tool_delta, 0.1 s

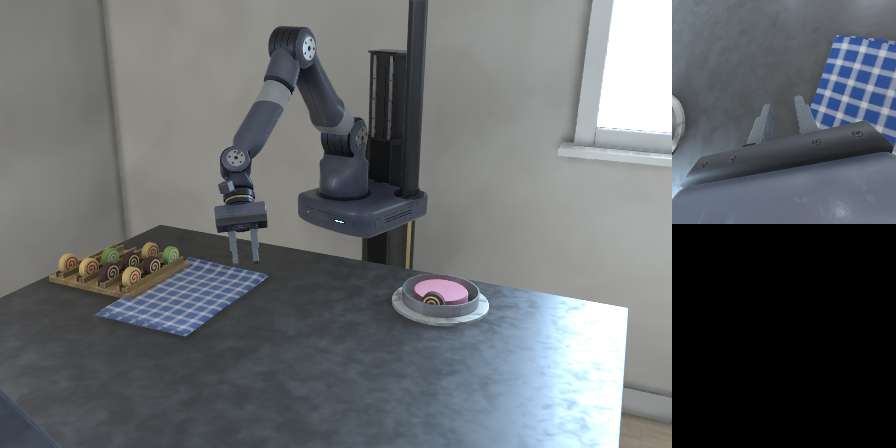R -189 529 1296, 16 77 -62, -98 7 -16, 32. Base. Camera 1376, 0 33 94, 100 -1 0

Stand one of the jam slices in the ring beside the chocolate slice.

R489551487489502510500
